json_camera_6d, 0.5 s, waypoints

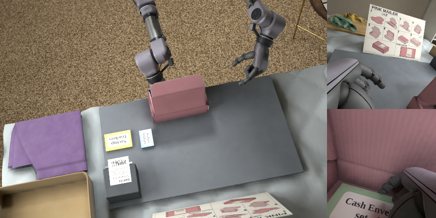R 52 -23 1708, 48 37 80, 10 88 -46, 56, tips 15 0 124, 25 96 126, 5 45 63, -12 43 56, -28 40 51. L 287 -135 1618, -69 48 54, -27 -86 43, 50, tips 15 -2 124, 24 -91 126, 5 -43 75, -11 -40 66, -27 -38 60. Base. Camera 2216, -9 -48 -87
{"right": {"position": [0.052, -0.023, 1.708], "rotation": [0.871, -0.301, -0.388, 0.098, 0.881, -0.463], "gripper": 0.056, "thumb": [0.015, 0.000, 0.124], "index": [0.025, 0.096, 0.126], "middle": [0.005, 0.045, 0.063], "ring": [-0.012, 0.043, 0.056], "little": [-0.028, 0.040, 0.051]}, "left": {"position": [0.287, -0.135, 1.618], "rotation": [-0.672, -0.145, -0.726, -0.273, -0.863, 0.425], "gripper": 0.050, "thumb": [0.015, -0.002, 0.124], "index": [0.024, -0.091, 0.126], "middle": [0.005, -0.043, 0.075], "ring": [-0.011, -0.040, 0.066], "little": [-0.027, -0.038, 0.060]}, "base": [0.000, 0.000, 0.000]}

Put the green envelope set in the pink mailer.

{"right": {"position": [0.052, -0.023, 1.708], "rotation": [0.871, -0.300, -0.389, 0.096, 0.881, -0.463], "gripper": 0.063, "thumb": [0.015, -0.005, 0.124], "index": [0.025, 0.100, 0.126], "middle": [0.005, 0.045, 0.063], "ring": [-0.012, 0.042, 0.056], "little": [-0.027, 0.039, 0.052]}, "left": {"position": [0.287, -0.135, 1.618], "rotation": [-0.672, -0.145, -0.726, -0.273, -0.863, 0.425], "gripper": 0.050, "thumb": [0.015, -0.002, 0.124], "index": [0.024, -0.091, 0.126], "middle": [0.005, -0.043, 0.075], "ring": [-0.011, -0.040, 0.067], "little": [-0.027, -0.037, 0.059]}, "base": [0.000, 0.000, 0.000]}
